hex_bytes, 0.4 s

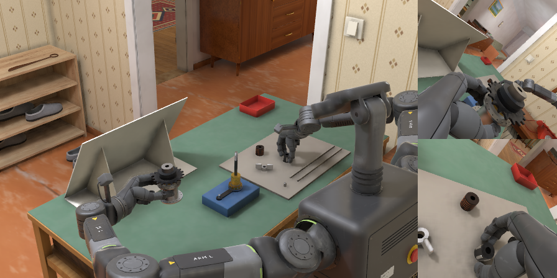R 276 961 1587, 0 100 0, -33 0 94, 36, tips 15 21 124, 24 72 125, 6 72 126, -10 41 66, -22 39 60. L -109 768 1108, 95 15 26, 26 0 -97, 34, tips 16 -23 124, 23 -71 125, 6 -71 125, -10 -43 56, -22 -42 51. Base. Camera 991, 0 49 87, 100 0 0

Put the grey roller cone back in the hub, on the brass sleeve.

800800800800800800C6580085E8008017B080180077B801800800800800800800800800800800800800CD8800800800800800800800800800800800800800800800800800800
